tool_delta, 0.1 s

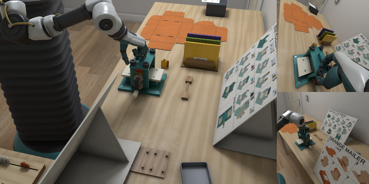R -28 580 950, -1 100 0, 87 0 50, 33, tips 15 24 125, 24 69 125, 7 76 126, -10 40 66, -21 39 58. Base. Camera 720, -1 61 79, 100 1 0

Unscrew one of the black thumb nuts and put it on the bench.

R501500501500499548499t500500500i500500501m499496500r500500500l500500501
